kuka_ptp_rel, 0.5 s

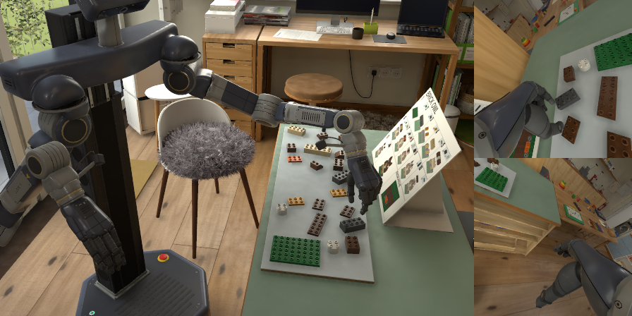R joints 99 47 -62 135 60 -100 11, 335 -331 894, 0 0 -100, 100 1 0, 96, tips 15 -12 123, 21 106 124, 4 106 125, -13 107 122, -28 104 102. L joints 34 68 -53 48 67 -67 -32, 681 273 821, 0 1 -100, -85 53 1, 26, tips 15 -19 124, 15 -75 125, 6 -44 74, -10 -40 66, -22 -39 60. Torso joints 473. Base. Camera 1049 -757 1601, -53 68 -51, 79 61 0

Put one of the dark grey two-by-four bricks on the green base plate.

R: PTP_REL {A1 0.14, A2 -0.11, A3 -0.08, A4 -0.31, A5 -0.02, A6 0.16, A7 -0.35}
L: PTP_REL {A1 -0.19, A2 0.07, A3 -0.07, A4 -0.08, A5 -0.09, A6 0.04, A7 0.15}
L: GRIP(25.9)
SET_base({forward 1.2, left -12.2, turn_left -2.91})
